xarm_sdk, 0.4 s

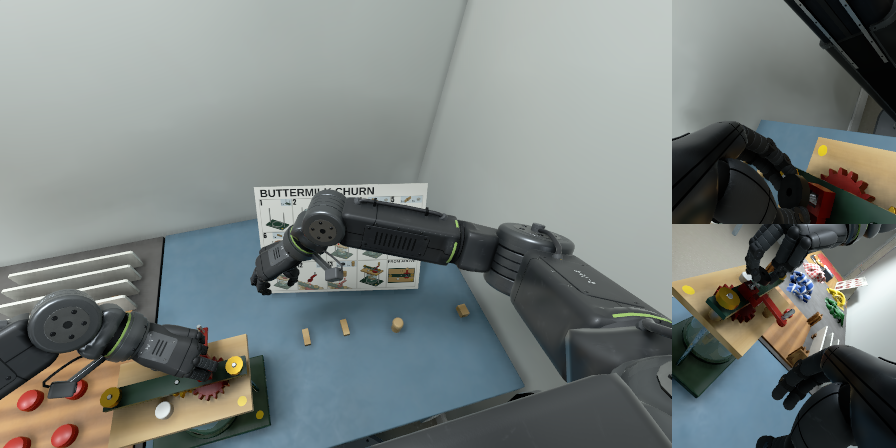R 432 17 252, 7 2 -100, -2 100 2, 31, tips 13 18 105, 20 61 106, 5 62 106, -9 33 56, -18 32 50. L 317 168 258, 13 -12 -98, 50 86 -4, 22, tips 13 -22 104, 20 -57 105, 5 -56 105, -9 -35 47, -18 -35 42. Base. Camera 127 -18 809, 60 -15 -79, -25 -97 0
right.set_servo_cartesian([431.9, 17.1, 252.0, 179.1, 4.3, -179.1])
right.set_gripper_position(331)
right.move_thumb(12.5, 17.6, 104.6)
right.move_index(20.1, 61.4, 105.5)
right.move_middle(5.0, 61.7, 105.9)
right.move_ring(-8.5, 33.3, 55.6)
right.move_little(-18.1, 32.4, 50.1)
left.set_servo_cartesian([317.0, 167.7, 257.6, -177.5, 9.9, 150.2])
left.set_gripper_position(234)
left.move_thumb(12.8, -21.6, 104.1)
left.move_index(19.8, -57.2, 105.5)
left.move_middle(5.0, -55.6, 105.0)
left.move_ring(-8.7, -35.0, 47.2)
left.move_little(-18.3, -35.4, 42.5)
base.move(0.0, 0.0, 0.0)

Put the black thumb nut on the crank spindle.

right.set_servo_cartesian([431.8, 17.0, 252.1, 179.1, 4.3, -179.1])
right.set_gripper_position(330)
right.move_thumb(12.6, 16.8, 104.6)
right.move_middle(4.9, 62.0, 105.8)
right.move_ring(-8.6, 33.4, 55.6)
right.move_little(-17.8, 32.3, 50.0)
left.set_servo_cartesian([316.7, 168.0, 249.2, -177.5, 9.9, 150.2])
left.set_gripper_position(77)
left.move_thumb(13.7, -32.6, 101.3)
left.move_index(18.9, -50.7, 104.0)
left.move_middle(4.9, -50.5, 103.0)
left.move_ring(-8.9, -35.2, 47.2)
left.move_little(-18.0, -35.4, 42.3)
base.move(0.0, -0.1, 0.0)
